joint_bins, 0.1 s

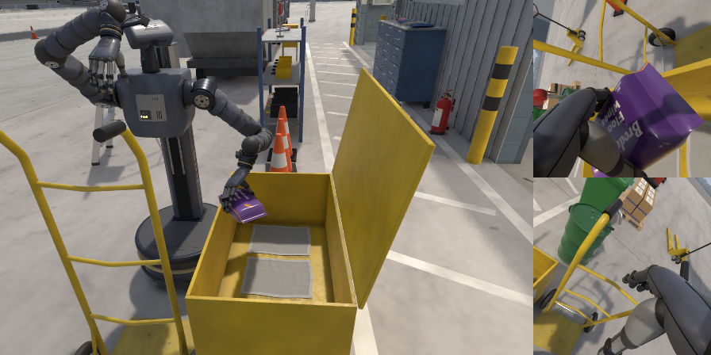R joints 128 3 -77 74 -92 102 -109, 484 76 1168, 0 0 -100, 100 0 0, 96, tips 15 -12 123, 21 106 124, 4 106 125, -13 107 122, -28 104 102. L joints -18 45 25 120 64 -71 -55, 418 414 707, 27 28 -92, -60 80 6, 96, tips 16 14 122, 22 -111 121, 4 -109 125, -12 -108 121, -28 -103 103. Torso joints 530. Camera 1454 614 1397, -87 -8 -48, -8 100 -2

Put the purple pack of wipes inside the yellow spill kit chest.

128 128 128 128 128 128 128 255 128 128 128 128 128 128 128 128 128 128 128 128 128 128 128 124 123 128 117 128 137 118 248 128 128 128 128 128 128 128 128 128 128 128 128 128 128 128 128
